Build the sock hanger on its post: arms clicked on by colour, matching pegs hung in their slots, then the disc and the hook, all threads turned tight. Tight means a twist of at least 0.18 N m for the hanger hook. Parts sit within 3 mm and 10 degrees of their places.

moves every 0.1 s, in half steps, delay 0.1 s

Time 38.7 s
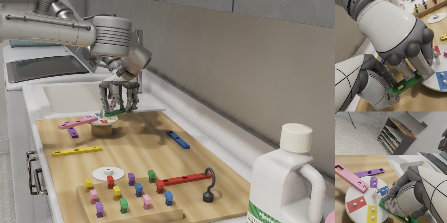C517 R451614610497600499419498558000t517544634i525554636m506553635r489545565e462537517 L465617627500600495423503563017t516466635i525433635m507433635r489453560e377524681

Rt501507498 Lt498483495
R498506498t501509497i499496498m500498499r500500499 L496500498t498483495
R498514498500502500500t501510497i499495498m500497499r500501498 Lt498483495
R498522498t501511496m500497498 L497502496t498483495
R498530498t501512496i498494498m500496498r500501498 L499502496500500502500t498483495
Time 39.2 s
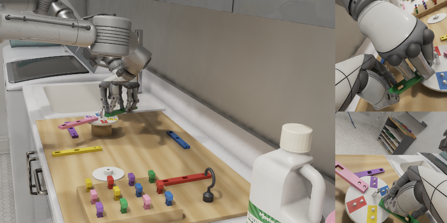C517 R451614610497600499419498559000t518544634i526554635m507552634r489545564e462537517 L465617627500600495423503563017t516466635i525433635m507433635r489453560e377524681

R496532498t501513495i498494497r500501498 Lt498483495
R496534498t501514495i498494497m499496498 L499502496t498483495
R498522498t501514495r500500498 L499500496500502498500t498483495
R496500498t501514495r500500499 L497494496504502497500t498483495
R496474498t501513496 L497490496505500495500t498483495e500492500
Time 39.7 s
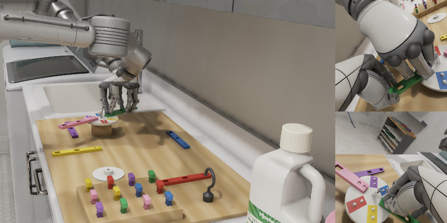C517 R451615610497600498419499559000t518544634i526554635m506551634r489546561e462538518 L465617627500600496423503564017t516466635i525433635m507433635r489453560e377525680

R498446498t501512496 L495488495t498483495
R497442496t501512496 L495488495t498483495
R495468493t501512495 Lt498483495
R496490498t501512495 Lt497483495
Rt501512495 L499498496t497483495
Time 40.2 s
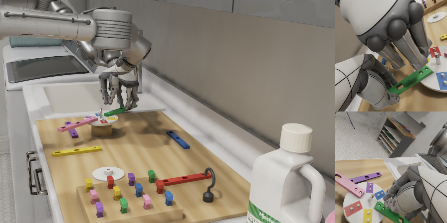C517 R451606610497600499419498559000t518546634i525555635m506552634r489546561e463532516 L464615627502600498423503564017t516466635i525433635m507433635r489453560e376523681

Rt501512496 Lt497483495
Rt501512496 Lt497483495
Rt500504499i499497499m500500499r500501498 Lt497483495
Rt500501499i500498499m500501500r500500501 Lt497483495
R497498496r500499502 L497498496t497483495
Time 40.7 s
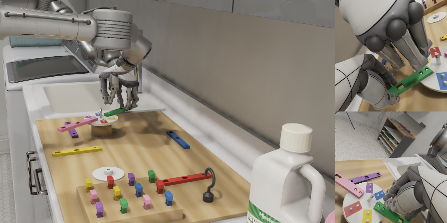C517 R451606610497600498419498559000t518546634i525555635m506552634r489547560e463532516 L464615627502600498423503564017t516467635i525433635m507433635r489453560e376523681

Ri500498499r500498504 L497498496t497483495
Rr500499503 Lt497483495
Lt497483495
Rr500500502 Lt497483495
R501496494i499498500 Lt497487496i499506498m500506498
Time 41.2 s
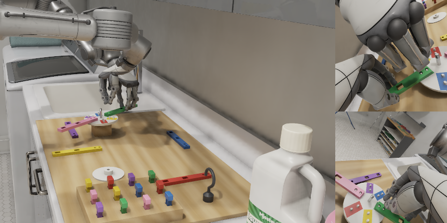C517 R451606610497600498419498559000t518545634i526555635m506553634r489545564e463532515 L464615627502600498423503564017t516467635i525433635m507433635r489453560e376523681

R511488475500504500500t499496500i500504501m501507501r500499502e504490484 L497502496t499496499i500502499m500502499
R524482451500508500500t497484501i500516501m501518502r500499504e510480453 L497504496t500501500i500499500m500499500
R542492423502512498500t496477501i501521501m500525501r500499505e509490427 L497504496
R553510402500514500500t497480500i500521499m500521500r500499505e507506408 Li500499500m500499500
R560518391500516500500e503506408 Lt500501500i500499500m500499500
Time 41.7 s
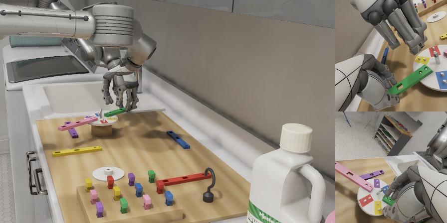C517 R458604599497600499423498564031t515527635i527573637m507574636r489544570e464529505 L464616627502600497423503564020t515468635i525432636m507432636r489453560e376524681

R558524390500516500500i499506499r500500501e499508411 L497496496t500503500i500497500m500497500
R560518393500516498500t500499500m500501500e495504415 L496468498t499507499i500494500m500494500r500501503
R558518394500516498500e488510418 L492444501502494500500t499508499i500491500m500491500r500501506
R558516394500514500500e487508426 L466428514502482502500i500494500m500494500r500501506
R558520392500514500500 L438426529500468502500t500502500r500501506
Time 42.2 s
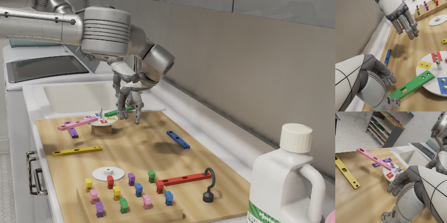C517 R474609570498600501434498575046t514520634i526582635m507582635r489543571e464530479 L464608627502600498421503561036t514476634i525424636m507424636r489454565e374520682

R556522394498516500500 L416438542500462502500r500502505
R557516398498516498500e481508441 L409442547500460502500
R557518398500516498500e482504449 L407448549500460502500r500501502
R560520395500516498500e485508460 L407450549501460504500
R560522393500516500500e484514464 L412466545501462504500
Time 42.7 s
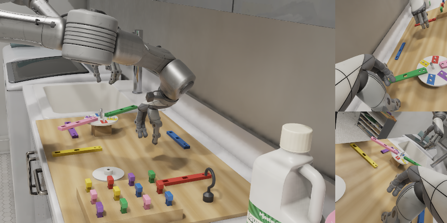C517 R490615542498600501445498584046t514520634i526582635m507582635r489543571e458531461 L442592639502600499405502530038t514477634i525422636m507423636r489457571e349516694

R560520393500516498500e486518468 L420480540501464504500
R557520396500516498500e489518476 L448494526500478502500
R554522404498514498500e492516487 L479500509500492502500
R541528427498512500500
R528536453500508500500
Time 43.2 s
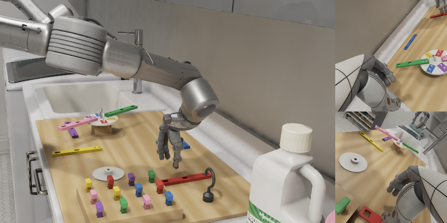C517 R506621515500600502457498590046t514520634i526582635m507582635r489543571e454534451 L429588645501600500400501510038t514477634i525422636m507423636r489457571e332513697

R513524479500504498500
R501506494498502498500
hold
hold
hold
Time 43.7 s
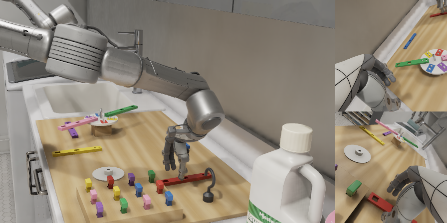C517 R509626511500600502460498592046t514520634i526582635m507582635r489543571e453537451 L429588646500600500400500510038t514477634i525422636m507423636r489457571e333513697

hold
R500498502 L500500502
R500498504 L500500504
hold
hold
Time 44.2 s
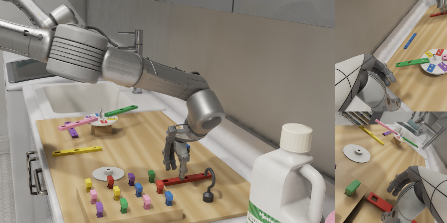C517 R509626511500600502460498592046t514520634i526582635m507582635r489543571e454537451 L429589646500600500401500510038t514477634i525422636m507422636r489457571e333513697

hold
R498512500t500501500i500499500m500499500 Lt500498500i500501500m500502500
R498524500t501505500i500496500m500495500 L498496500t501495500i500505500m500505500
R498526500 Lt501495500i500505500m500506500
R496520500t501505500i500496500m500495500 Lt501495500i500506500m500506500
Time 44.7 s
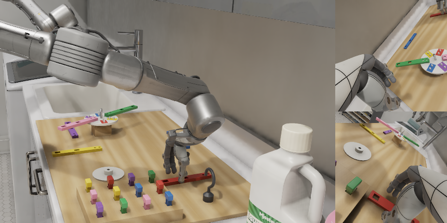C517 R509629511500600502460498592040t514523634i526579635m507579635r489543571e454539452 L429588646500600500400500510031t515473634i525425636m507426636r489457571e332513697

R496510500t501504500i500496500m500495500 Lt501496500i500506500m500506500
R496502500t501504500i500496500m500495500 Lt501496500i500506500m500506500
Ri500496500m500495500 Lt501496500i500506500m500506500
Rt501504500i500496500m500495500 Lt501496500i500506500m500506500
Rt501504500i500496500m500495500 Lt501496500i500506500m500506500
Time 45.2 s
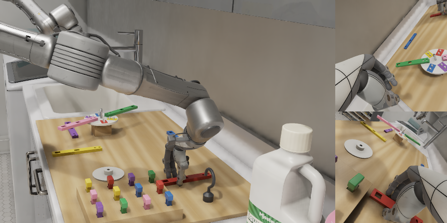C517 R509631511500600502460498592028t515527634i526573635m507571635r489543571e454541453 L429588646500600500400500510015t516467634i526435636m507435636r489457571e332512697

Rt501505500i500496500m500495500 Lt501496500i500506500m500506500
Rt501505500i500496500m500495500 Lt501496500i500506499m500506499
Rt501505500i500495500m500495500 Lt501496500i500506499m500505499
R498500502t500502499i500495500m500500499 Lt501496500i500504500
Ri500495500m500500499 Lt501496500
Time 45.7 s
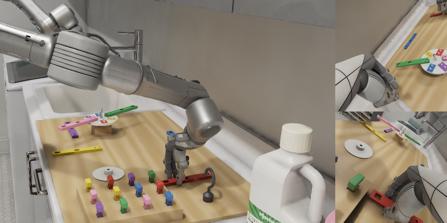C517 R509631511500600501460499592020t515530635i526566635m507565636r489543571e454541453 L429588646500600500400500510000t517461634i526444635m507445635r489457571e332513697

Rt501504499i499500500m500498499 Lt501496500
R498498500t501510498i499498499m500495499r500500499 Lt501496500
R498488500500498500500t502515497i499496498m499493498r500500497 Lt500499499i500502499m500501500
R496474500500496500500t502517496i499493498m499492497r500500497 Lt500494498i499504499m499503499r500500499
R496448501500486500500t501516496r500500497 Lt501489496i498506498m499506498r500500497
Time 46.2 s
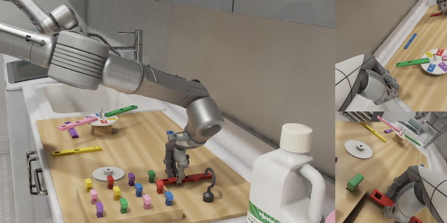C517 R509630511500600501459499591018t515531634i525565635m507565636r489543569e454541453 L429588646500600500400500510000t517457634i526445635m507445635r489457571e332513697

R494424501500474500500t501515496r500500497e512470514 Lt501490497m500504498
R491400507500462500500t501515496i499493497m500491496r500500497e514454520 Lt500498499i499502499m500500499r500500497
R486382514500454500500t501515496r500500497e515448524 Lr500500497
R474376529500450502500t501515496r500501497e516450530 Lr500499497
R458388545500448502500t501515496r500501497e514460532 Lm500501500
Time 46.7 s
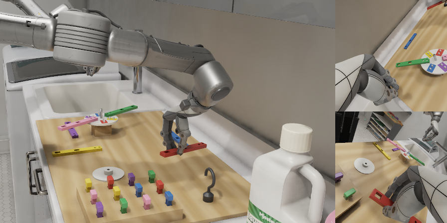C517 R507607513500600502434499575017t515532634i525565635m507565636r489544565e455530454 L429588646500600500400500510000t517456634i525446636m506447634r489457566e332513697

R439426569500448502500t501515496r500501497e517476540 Lr500499499
R423470587498448502500t501515496r500501498e520494551
R415500596498450502500t501515496r500501498e525506562
R413514598500450500500t501515496r500502499e524514566 L501502492
R413520598502450500500t501515496e523518573 L515510458
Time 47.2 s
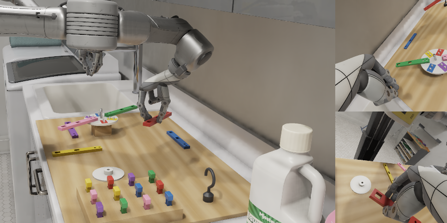C517 R489595534499600500407499537017t515532634i525565635m507565636r489546561e459524463 L429588646500600500400500510000t517456634i525446635m507447634r489455565e332513697

R413520596502450502500t501515496i499494498 L532518419
R416522594500450502500t500515496 L545524397
R418524595500450500500t500515496e515524603 L548526391e617544468
R418528593500450500500t500515496e510524610 L546524391
R421534585502452500500t500515496e503532605 L544522393
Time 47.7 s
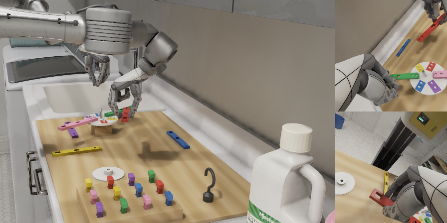C517 R468602560499600500400499491017t515532634i525565635m507565636r489547560e464530485 L440594624499600500400499510000t517456634i525446635m507447634r489455565e353521693

R440544561502460500500t500515496e498538584 L541522394
R463546536502472500500t500515496e496534566 L541524398
R484530512500484500500t500515496e496522534 L532530421
Rt500515496m499491496 L520532450
Rt500515496 L507522477
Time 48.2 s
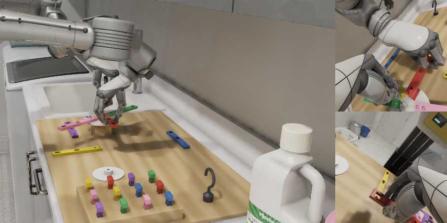C517 R457611571498600499407498464017t515532634i525565635m507565636r489547560e464537504 L450602600499600500400499510000t517456634i525446635m507447634r489455565e379531679

Rt500515496
Rt500515496
Rt500515496
Rt500515496
Rt500515496
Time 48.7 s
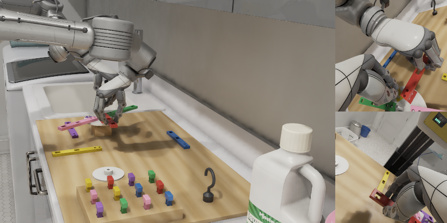C517 R457611571499600499407498464017t515532634i525565635m507565635r489547560e464537503 L451604598500600500400500510000t517456634i525446635m507447634r489455565e381534677

R499500496t500515496
Rt499515496
Rt499515496
Rt499515496
Rt499515496
Rt499515496i500494499
R498500498502500500500t499515496 L497500496
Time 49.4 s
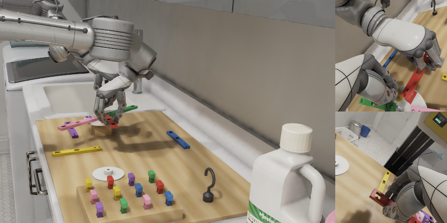C517 R457611571498600499407498464017t515532634i525565635m507565635r489547560e464537503 L451604598500600500400500510000t517456634i525446635m507447634r489455565e381534677

R496508498508500503500t499515496m500490496 L493502489502500498500
R496510498510500503500t499515496i499494498 L492506485
R496508498t499515496 L492510483502500498500
R496508498t499515496 L490516483502500498500
R498510500t499515496 L490520485502500498500
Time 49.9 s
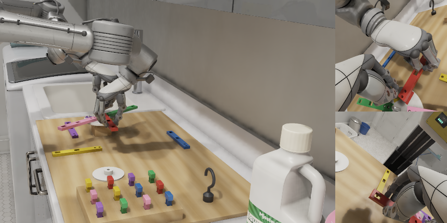C517 R457613571497600504407499464017t515531634i526565635m508565636r489547560e464539501 L450605596501600501400501510000t517456634i525446635m507447634r489455565e383537675

R498510500t499515496 L491524489
R498510500t499515496 L495524495
R498506498t499515496 L498520498
R496502498t499515496 L498518500
R496500498502500500500t499515496 L498516500
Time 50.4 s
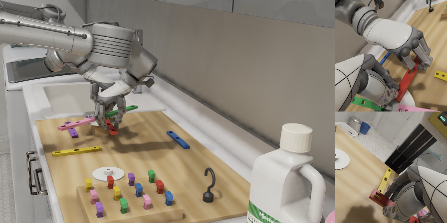C517 R457616571497600504407498464017t515531634i526565635m508564636r489547560e464540501 L449611594501600502400501510000t517456634i525446635m507447634r489455565e383542674

R498504498506500503500t499515496 L498514498
R498504498t499515496 L498510498
R498502498t499515496m499490495
Rt499515496 Lt501492498i499504498m500503499
Rt499515496 Lt501487495i498507497m500505497r500500499
